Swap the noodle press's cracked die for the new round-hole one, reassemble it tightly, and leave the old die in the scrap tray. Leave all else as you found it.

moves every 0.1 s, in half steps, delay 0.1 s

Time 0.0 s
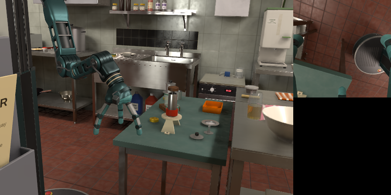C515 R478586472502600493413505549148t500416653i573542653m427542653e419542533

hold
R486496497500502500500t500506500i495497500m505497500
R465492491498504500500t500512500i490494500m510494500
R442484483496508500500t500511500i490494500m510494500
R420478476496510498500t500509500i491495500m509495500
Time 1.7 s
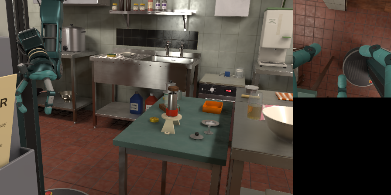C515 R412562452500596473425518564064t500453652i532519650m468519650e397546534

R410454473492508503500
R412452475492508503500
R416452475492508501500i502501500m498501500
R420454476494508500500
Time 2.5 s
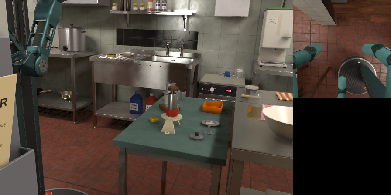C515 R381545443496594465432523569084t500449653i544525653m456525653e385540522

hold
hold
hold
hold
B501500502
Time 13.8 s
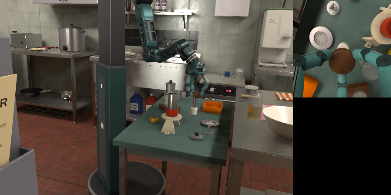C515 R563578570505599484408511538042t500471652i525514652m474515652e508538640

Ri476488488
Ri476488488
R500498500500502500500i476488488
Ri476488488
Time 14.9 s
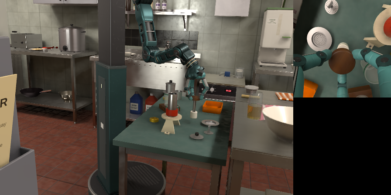C515 R563582570505598483408511539042t500471652i525514652m474515652e508538641

Ri475488488
Ri475488488
R498508499i475488488
R498526499503500499500i475488488
R498536499i475488488
R499530497503500499500i475489488
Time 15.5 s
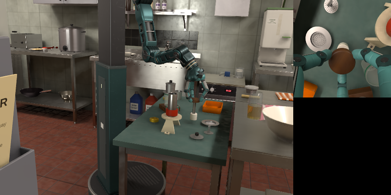C515 R563586570505599484409511539042t500471652i525514652m474515652e508538640

R500520500i475489488
Ri475489488m525486487
Ri475489488
Ri475489488
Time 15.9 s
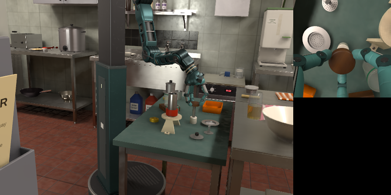C515 R563589570506599485409511539042t500471652i525514652m474515652e508538640

Ri475489488
Rt500510497i487494495m513493495
R500500500500498500500t500499500i499500500m501500500
R500500500500496500500i501500500m499500500
R498498499t500499500i501501500m499501500
R498486499t500499500i501501500m499501500
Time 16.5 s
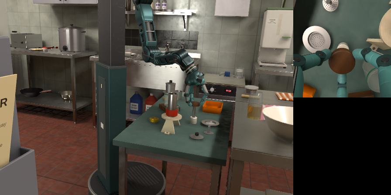C515 R563589570506599485408511537046t500469652i527515652m472516653e508538640

R500468500t500498500i502501500m498501500
R498444499499504497500t500491500i508504500m493504500
R495420498497510497500
R481410489496516494500i506504500
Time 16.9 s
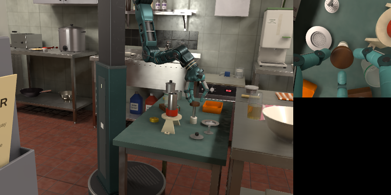C515 R563582569507599485408512538052t500466652i529517652m470518653e508538640

R464414478496524489500
R447432468498530490500t500499500
R437456459503532497500
R435476454507532503500
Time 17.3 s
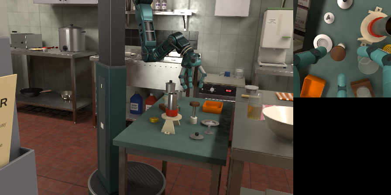C515 R556565565510598481417519552065t500459652i535520652m465520653e506538639

R439490455513532506500
R447498461517528510500
R458502466523522512500
R466504472527518514500
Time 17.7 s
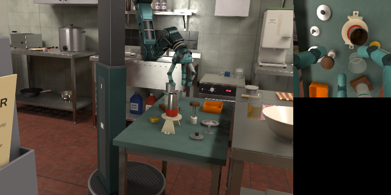C515 R543562556503599488430510571065t500459652i535520652m465520653e506535631

R468506473528518515500
R471514476525516513500
R474526480520516509500
R481548487513516506500
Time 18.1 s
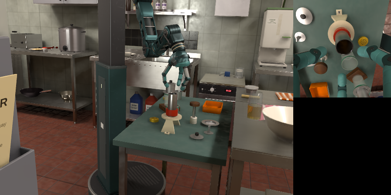C515 R536564551493599508440489579065t500459652i535520652m465520653e509528618

R492572494505514502500
R498588499499512502500
R502596501497512501500
R502588501498510499500
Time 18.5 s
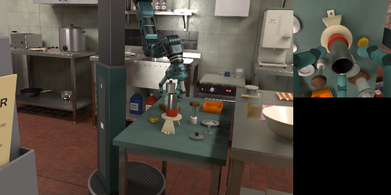C515 R533577549491598516450482584065t500459652i535520652m465520653e508527617

R500568500498506499500
R500542500498504499500
hold
R499502502
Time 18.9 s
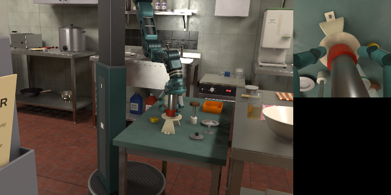C515 R533593549492598516455483587065t500459652i535520652m465520653e508528618

hold
R500500500
hold
hold
hold
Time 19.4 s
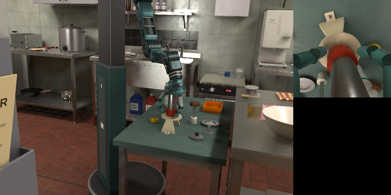C515 R533593549492599515454483587065t500459652i535520652m465520653e508528618

R500500500500498500500t500503500i498499500m503498500
R500502500t500505500i496497500m505497500
hold
R500500500500502500500t500505500i496497500m505497500
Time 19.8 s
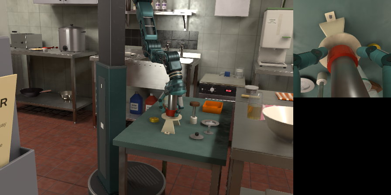C515 R533593549492599515454483587059t500463652i533519652m468519653e508528618

Rt500505500i496498500m505497500
Rt500505500i496498500m501500500
R500500500500498500500t500501500i499500500m502499500
R500500500500496500500t500513496i483490494m518490493
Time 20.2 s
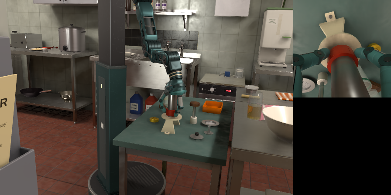C515 R533593549492599515454483587053t500466653i530517653m469518653e508528618

R502500501500484500500t500526489i468482483m534480482
R502500501500464500500t500536481i458476471m543475470
R501500503500432500500t500534482m542476471
R501500503502406501500
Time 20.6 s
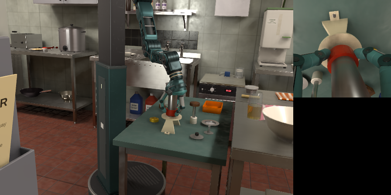C515 R533593549490599514439483577048t500468652i528516652m472516652e508528618

R499498502502392501500t500533483m541477472
R498498504500390500500i459477472
R498498504500390500500
R498498504500390500500
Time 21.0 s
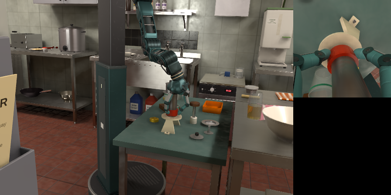C515 R534593550483598502402483512048t500468651i528516652m472516652e507526614

R497498501500390500500
R497498501500390500500
R497498501499390502500
R497498501499390502500
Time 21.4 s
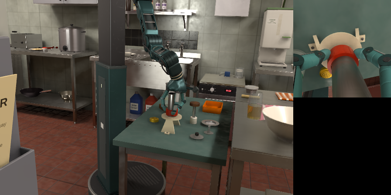C515 R533593550488598487431483430048t500468651i528516652m472516652e510519607

R496498500500390500500
R496498498500390500500
R496498498499390502500
R496498498499390502500
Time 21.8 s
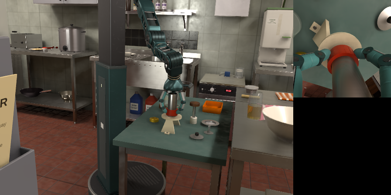C515 R533593550499599483493483402048t500468651i528516652m472516652e512515603

R497498497500390500500
R497498497500388500500
R499498497498388499500
R499498497498390499500
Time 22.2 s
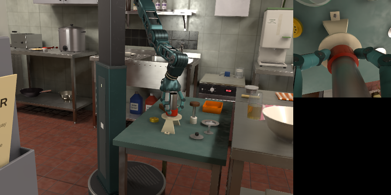C515 R533593550513598489574483435048t500468651i528516652m472516652e515514604

R500498496498390499500
R500498496498390499500
R502498496498390499500
R502498496498390499500
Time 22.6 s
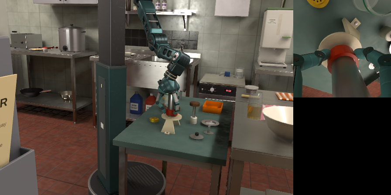C515 R533593550518598500598482498048t500468651i528516652m472516652e515519608

R502498496500390500500
R502498496500390500500
R503498499498390499500
R503498499499390497500
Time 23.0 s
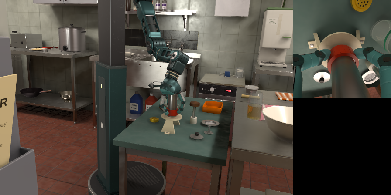C515 R533593549512598513569483570048t500468651i528516652m472516652e514524614

R503498499501390498500
R503498499500394500500
R502498501500414500500
R502498501500438500500
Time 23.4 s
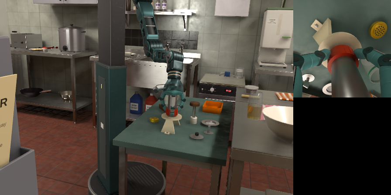C515 R533593549499599517494483598048t500468651i528516652m472516652e510528619

R500498500500466500500
hold
hold
hold
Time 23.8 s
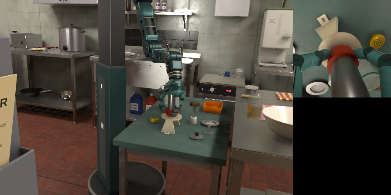C515 R533593549496599516479483596048t500468651i528516652m472516652e509528619

Rt500518494i477486490m523487490
R498498499502502501500t500501500i499500500m501500500
Rt500499500i501500500m499500500
R500500500500502500500t500499500i501501500m499500500
R500500500500504500500t500499500i501501500m499500500
R500500500500512500500t500498500i501501500m499501500
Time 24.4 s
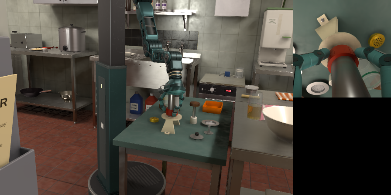C515 R533593549496599517481483597054t500465652i531518653m470518653e509528619

R497500501500548500500t500493500i505503500m494503500
R497502501500588500500m494504499
R497502501500608500500t500496500m496502499
R499500502500614500500m499501500
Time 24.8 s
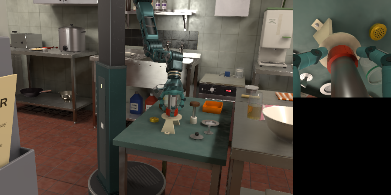C515 R533593549504598517524483596065t500459652i535520653m465520652e511527617

R499500502500614500500
R499500502500614500500
R499500502500614500500
R499500502500612500500
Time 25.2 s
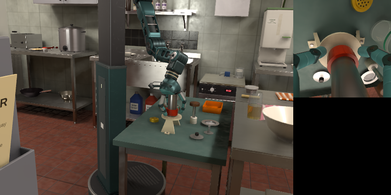C515 R533593550515598510582482555066t500459652i536521653m464521653e513524614

R500498500500612500500
R501500503500612500500
R501500503502614501500
R501500503502614501500
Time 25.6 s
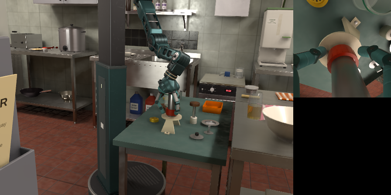C515 R533593550517598494593482467066t500459652i536521653m464521653e516517606

R500498500500612500500
R500500500500612500500
R502500501500612500500
R502498501500614500500
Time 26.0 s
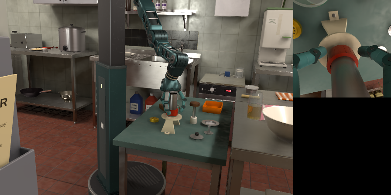C515 R533593550507598484538482409066t500459652i536521653m464521653e515513602

R502500501500614500500
R500500500500614500500
R501500498500612500500
R501500498501612498500
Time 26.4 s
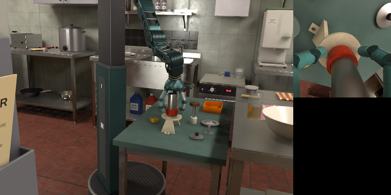C515 R533593550492598484459482411066t500459652i536521653m464521653e511516604

R501500498498612499500
R500502500498614499500
R500500500500614500500
R500500500500614500500
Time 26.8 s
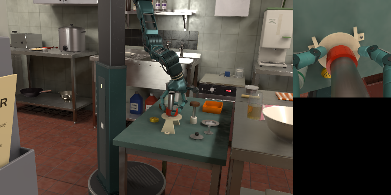C515 R533593550483598495406482470066t500459652i536521653m464521653e508523611

R499500497500614500500
R501500498498612499500
R500500500498612499500
R500502500500608500500t500502501i497498500m503498500
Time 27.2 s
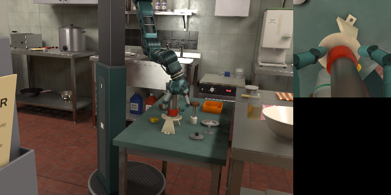C515 R533593549485598509415482549066t500459652i536521653m464521653e508527616

R500500500500586500500t500504501i495497500m505497500
R500500500500558500500t500505500
R499500502500528500500t500506500i495497500m505497500
R500500500t500510498i489494497m511494497
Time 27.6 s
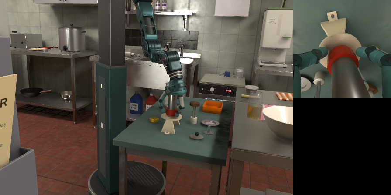C515 R533593549492598516454482587057t500463653i532518653m468518653e508528618

R502500501500494500500t500519493i476486490m524486490
R502500501500482500500t500516494i480489491m521488491
R502500501500446500500t500511496i486492494m515491494
R501498503500408500500t500508498i489494496m511493496
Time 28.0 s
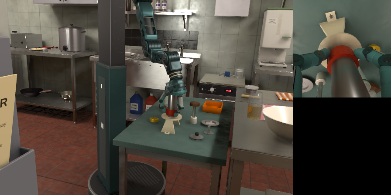C515 R533593549491598515446483582050t500467652i528516652m471517652e508528618

R501498503500390500500t500507498i491495497m510494497
R501498503500388500500t500507498
R501498503500388500500m510494497
R499498502500388500500i491495497
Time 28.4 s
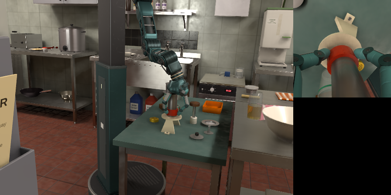C515 R534593550483598503404482520051t500466652i529517652m471517652e508525613

R499498502500388500500
R498500504500388500500
R497500501500388500500
R497498501502388501500
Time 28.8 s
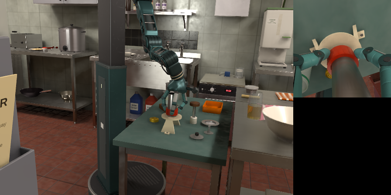C515 R534593550485598491414482451051t500466652i529517652m471517652e509521609

R497498501502388501500
R496498500500386500500
R496498498500388500500
R496498498500388500500
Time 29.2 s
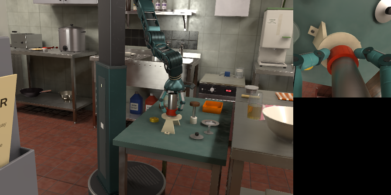C515 R533593550496598483478483404051t500466652i529517652m471517652e512515603

R496498498500388500500
R497500497500388500500i490494496m510494496
R499500497500388500500
R499498497497388501500
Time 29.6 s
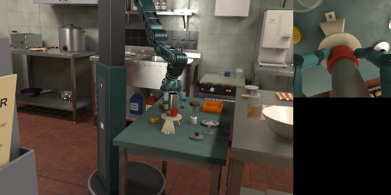C515 R533593550512599487563483425051t500466652i529517652m471517652e516514603

R499498497497388501500t500509497i489493496m512493496
R500500496500388500500t500511497i488492496m513492496
R500500496500388500500i487492495m513492495
R502498496498388499500i487492495m514491495
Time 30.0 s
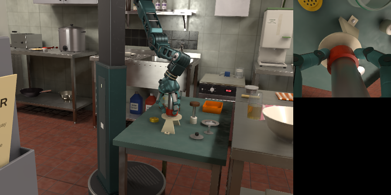C515 R533593550517598498597483485050t500466652i529517652m471517652e516518608

R502498496498388499500i487492495m513492495
R502500496500388500500t500510497i488492496m512492496
R503500497500388500500
R503498497500388500500t500509497i489493496m511493496
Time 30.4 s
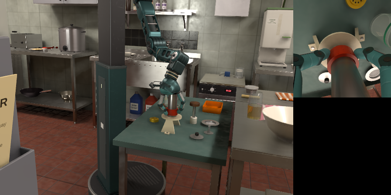C515 R533593550514598511577482561050t500467652i529517652m471517652e513524614

R503500499499388497500i489493496m511493496
R504500500499392497500t500508497i489493496m511493496
R503498499500412500500i489493496m511493496
R503500499500438500500t500509497i488492495m512492495
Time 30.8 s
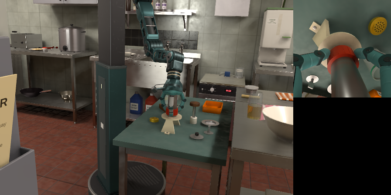C515 R533593549500598518500482598050t500466652i529517652m471517652e510528618

R503500499500466500500t500511496i486491494m515491494
Rt500513496i484490493m516490493
Ri483489493m517489493
Rt500514496i482489493m518489493
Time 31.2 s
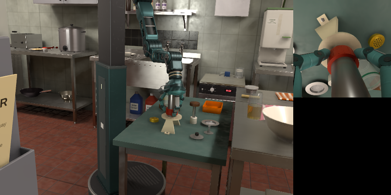C515 R533593549496598517479483596050t500467651i529517652m471517652e509528618

Rt500510497i487492495m514492495
R500498500500502500500t500503499i495497499m505497499
R500498500500504500500t500499500i501500500m499500500
Rt500499500i501501500m499501500
Rt500498500i501501500m499501500
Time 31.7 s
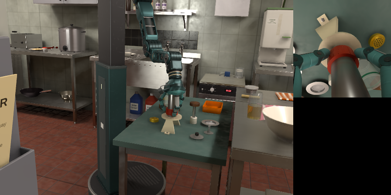C515 R533593549497599517480483596054t500465652i531518652m469518652e509528619

R500500500500504500500t500498500i501501500m498501500
R497500501500512500500t500495500i504502500m496502500
R497500501502550501500i505503500m496502500
R497502503502588501500t500496500
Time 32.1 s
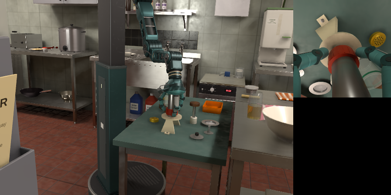C515 R533593549499598518495482598061t500461652i534520652m466519652e510528618

R497500501500608500500i502501500m498501500
R497502501500614500500t500499501
R497500501500614500500
R499500502499614502500
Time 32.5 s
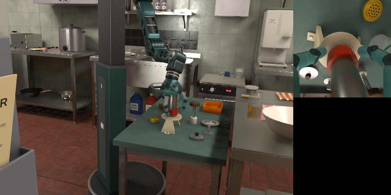C515 R533593550511598514560482578065t500459652i536521652m465520652e512526617

R501500503499614502500
R502500501500612500500
R500500500500612500500
R499498502500614500500
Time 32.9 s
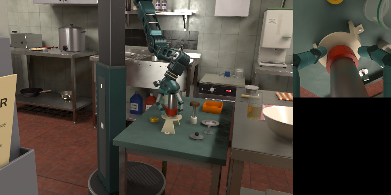C515 R533593550518598499598482498066t500459653i536521652m465520652e515520609

R499498502500614500500
R501500503500612500500
R501500503500612500500
R502500501501614498500
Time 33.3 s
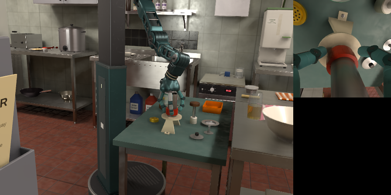C515 R533593550511598486564482426066t500459653i536521652m465520652e516515604

R500500500501614498500
R500498500500612500500
R500500500500612500500
R503500499500612500500
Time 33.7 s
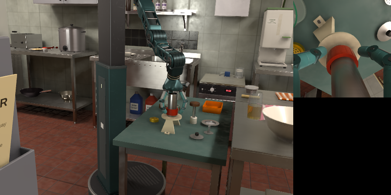C515 R533593550498598482489482402066t500459653i536521652m465520652e513515603

R503500499501614498500
R500500500501614498500
R500500500500614500500
R501500498500612500500
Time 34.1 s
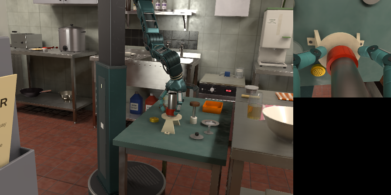C515 R534593550485598490420482443066t500459653i536521652m465520652e509520607

R501502498500612500500
R501502498500612500500
R498500499500614500500
R498500499498614499500
